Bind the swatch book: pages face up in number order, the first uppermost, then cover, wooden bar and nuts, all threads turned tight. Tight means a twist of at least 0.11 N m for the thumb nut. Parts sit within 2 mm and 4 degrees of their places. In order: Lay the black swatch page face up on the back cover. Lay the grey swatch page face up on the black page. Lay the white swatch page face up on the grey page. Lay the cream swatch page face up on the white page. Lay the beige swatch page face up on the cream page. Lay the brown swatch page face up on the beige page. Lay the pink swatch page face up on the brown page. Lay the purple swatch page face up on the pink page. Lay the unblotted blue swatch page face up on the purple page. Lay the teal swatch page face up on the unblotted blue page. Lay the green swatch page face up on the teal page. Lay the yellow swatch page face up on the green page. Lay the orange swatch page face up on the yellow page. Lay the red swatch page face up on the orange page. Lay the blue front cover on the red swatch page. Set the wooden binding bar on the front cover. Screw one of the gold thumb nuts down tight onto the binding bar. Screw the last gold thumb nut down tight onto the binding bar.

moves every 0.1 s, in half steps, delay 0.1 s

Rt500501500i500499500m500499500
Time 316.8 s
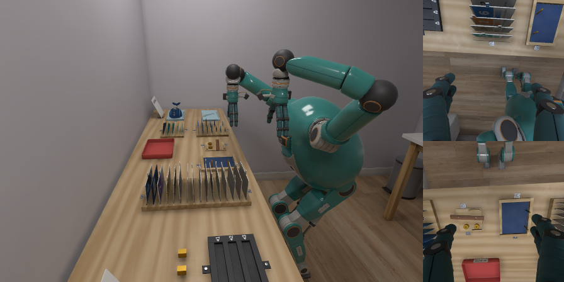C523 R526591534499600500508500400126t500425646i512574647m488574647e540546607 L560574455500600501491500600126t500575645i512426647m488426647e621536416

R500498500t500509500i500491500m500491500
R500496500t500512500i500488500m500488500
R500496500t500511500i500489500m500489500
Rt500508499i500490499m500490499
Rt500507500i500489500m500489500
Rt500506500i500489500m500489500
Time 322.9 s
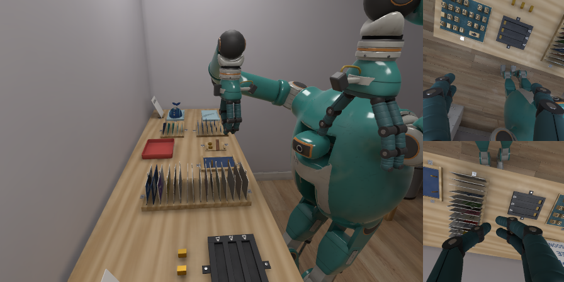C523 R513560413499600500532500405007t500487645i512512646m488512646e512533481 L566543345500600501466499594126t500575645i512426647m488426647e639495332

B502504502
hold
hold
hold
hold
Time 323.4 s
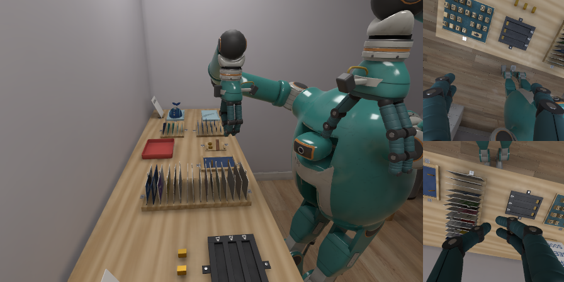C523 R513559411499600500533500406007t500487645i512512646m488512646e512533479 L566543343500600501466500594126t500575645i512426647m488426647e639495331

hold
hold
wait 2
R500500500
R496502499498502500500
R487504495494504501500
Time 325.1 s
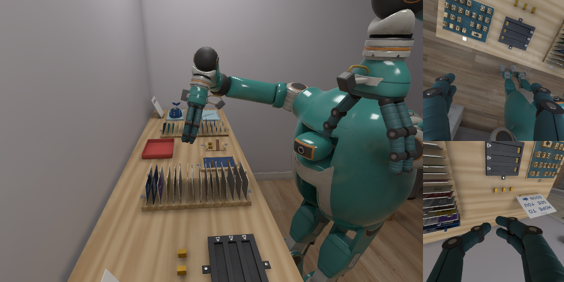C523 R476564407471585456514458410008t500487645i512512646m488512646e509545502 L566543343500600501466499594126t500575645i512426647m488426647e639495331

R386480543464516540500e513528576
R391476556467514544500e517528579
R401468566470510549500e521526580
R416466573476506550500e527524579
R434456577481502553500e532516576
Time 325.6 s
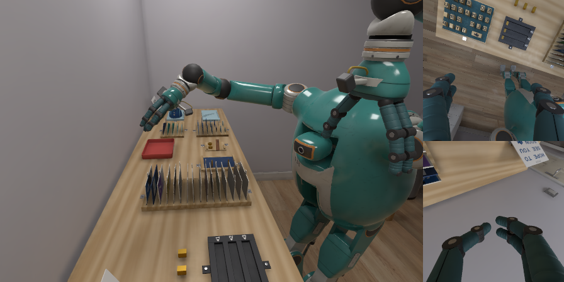C523 R445557422436549440525440424008t500487645i512512646m488512646e515552523 L566543343500600501466500594126t500575645i512426647m488426647e639496331

R452456576487498555500e537512573
R473464574493492556500e539510569
R490464571499488555500e542502567
R505476566508486553500e543496562
R515488560515484550500e544490556
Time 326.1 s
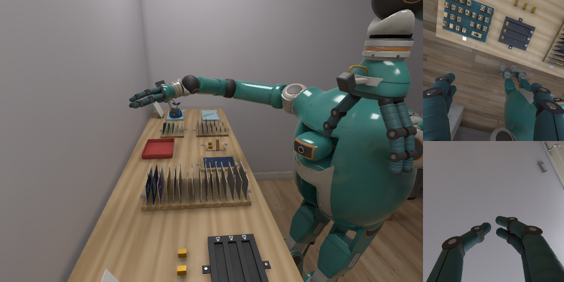C523 R436546443426508434557457430008t500487645i512512646m488512646e526553542 L566543343500600501466500594126t500575645i512426647m488426647e639496331

R523498558523482547500e545482550
R526524554531482541500
R528536553534482533500
R529546551536482525500e537472530
R527550548535484519500e534476525
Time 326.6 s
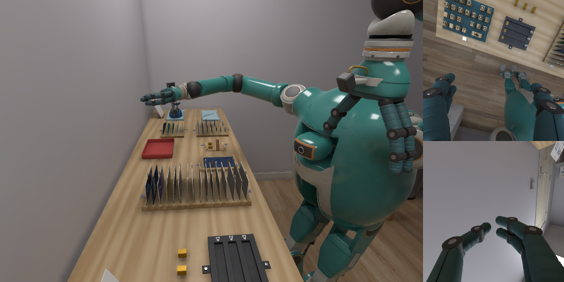C523 R443550458437501423577503437008t500487645i512512646m488512646e538547554 L566543343500600501466500594126t500575645i512426647m488426647e639495331

R526554544532486513500e531476520
R527548540531486508500e527480516
R523542537527488505500e524484513
R518538532522490502500
R514524523516492503500
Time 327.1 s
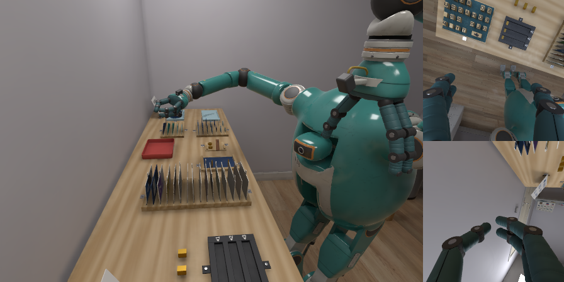C523 R450563470446519418583527451008t500487645i512512646m488512646e545542559 L566543343500600501466500594126t500575645i512426647m488426647e639495331

R509520514510496500500
hold
R502500500
hold
R500500500
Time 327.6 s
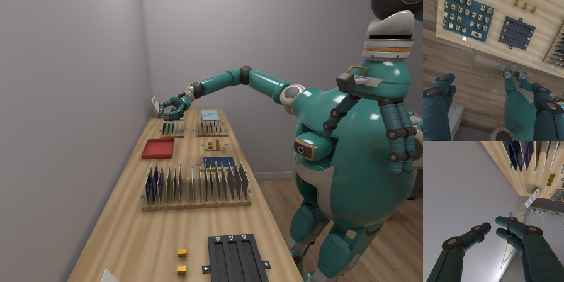C523 R452566472448524418584530455008t500487645i512512646m488512646e546541559 L566543343500600501466500594126t500575645i512426647m488426647e639495331

hold
R518506493511496496500
R547518487527492489500
R562522486536492485500
R560522487540492483500
R551524488540492483500
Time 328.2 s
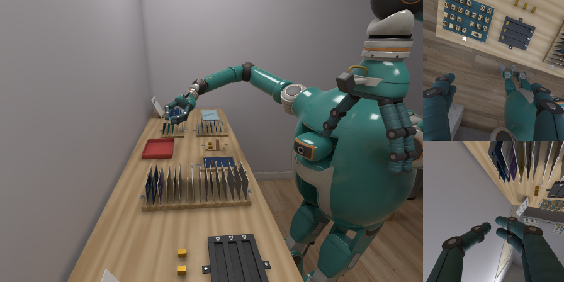C523 R462570469455544422589531466008t500487645i512512646m488512646e549535559 L566543343500600500466500594126t500575645i512426647m488426647e639495331

R552530486544492482500
R560536483553488480500
R565540482558488477500e458494467
R563546482558488477500
R559552481558488477500
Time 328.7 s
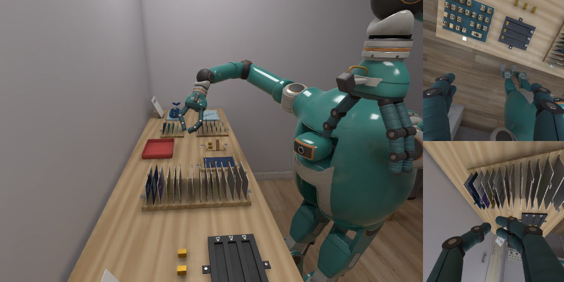C523 R479581465474582448597523489008t500487645i512512646m488512646e540533552 L566543343500600500466500594126t500575645i512426647m488426647e639495331

R552558484558488475500
R544562486558488477500
R535568487553488478500
R527570489540490483500
R517568495520494492500e472516464
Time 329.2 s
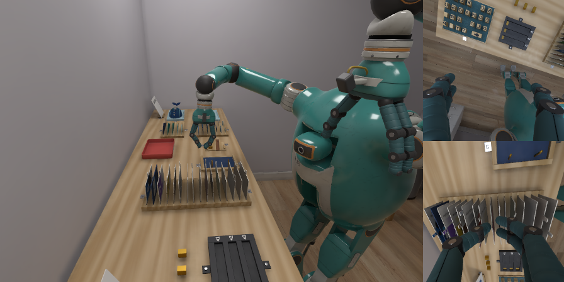C523 R492599461498600495600503507008t500487645i512512646m488512646e521537532 L566543343500600500466500594126t500575645i512426647m488426647e639495331

R510550500
R504522501
hold
hold
hold
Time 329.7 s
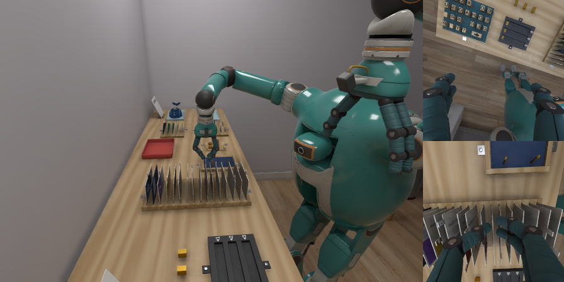C523 R494607461500600500600500508008t500487645i512512646m488512646e520539531 L566543343500600501466500594126t500575645i512426647m488426647e639496331

R497504483500502500500
R494512470
R494524476
R498530491
R502526492
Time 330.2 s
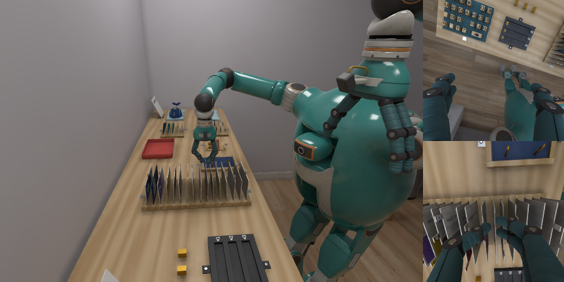C523 R493611456500600500600500507008t500487645i512512646m488512646e517541527 L566543343500600501466500594126t500575645i512426647m488426647e639496331

R501518484
R500514480
R500514482
R498514487
R495514493
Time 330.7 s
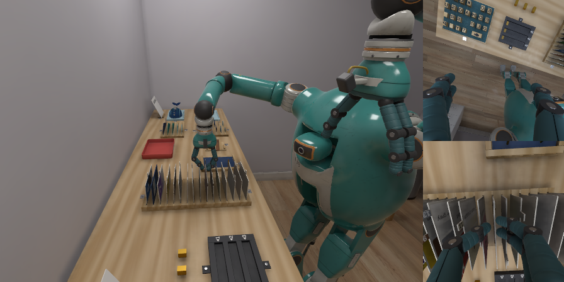C523 R493616452500600500600500508008t500487645i512512646m488512646e515544523 L566543343500600501466500594126t500575645i512426647m488426647e639496331

hold
R500502498
Rt500503500i500496500m500496500
Rt500504500
Rt500504500i500495500m500495500
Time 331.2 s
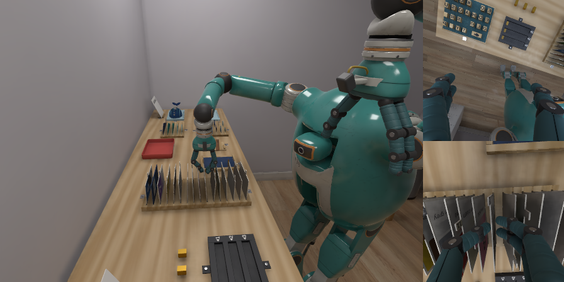C523 R493617452500600500600500507005t500488645i512511647m488510647e515544522 L566543343500600501466500594126t500575645i512426647m488426647e639496331

Rt500504500i500495500m500495500
Rt500502500
R500496500t500505498i500497498m500497498
R500490500t500511494i500493496m500493496
R500480500t500516491i500489494m500489494
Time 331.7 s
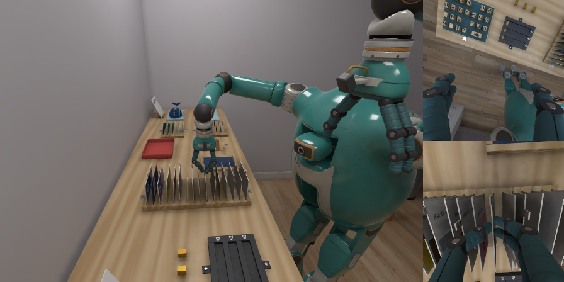C523 R493617452500600500600500507000t500491646i512507647m488507647e515544522 L566543343500600501466500594126t500575645i512426647m488426647e639496331

R500472500t500514492
R500472500t500514493
R500476500m500489495
R500486502
R498494502
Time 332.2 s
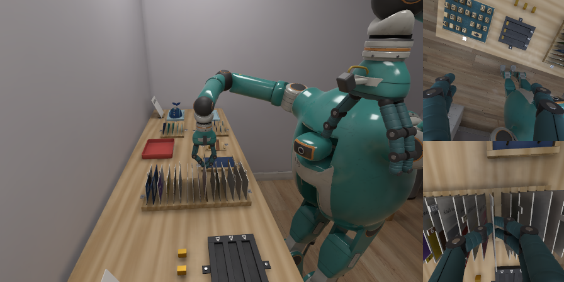C523 R493610452500600500600500508000t500493644i512506646m488507646e515541523 L566543343500600501466500594126t500575645i512426647m488426647e639496331

hold
hold
R499460504
R497420514
R497404536
